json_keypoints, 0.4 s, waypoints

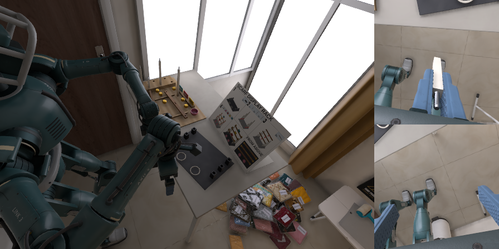R 458 -299 328, -1 -2 -100, 1 -100 2, 110. L 449 -38 155, 0 0 -100, 6 -100 0, 11. Base. Camera 411 -568 869, 24 63 -74, 96 -27 8
{"right": {"points": [458.7, -296.6, 448.0, 457.4, -234.2, 326.6, 458.6, -364.2, 329.5]}, "left": {"points": [448.1, -38.0, 274.6, 449.5, -53.3, 154.5, 447.7, -22.3, 154.6]}, "base": [0.0, 0.0, 0.000]}

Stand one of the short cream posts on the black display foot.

{"right": {"points": [459.3, -296.4, 447.7, 457.9, -234.0, 326.3, 459.1, -364.0, 329.1]}, "left": {"points": [448.7, -38.0, 274.3, 449.6, -47.7, 154.3, 448.4, -27.8, 154.3]}, "base": [69.5, -57.0, 0.179]}
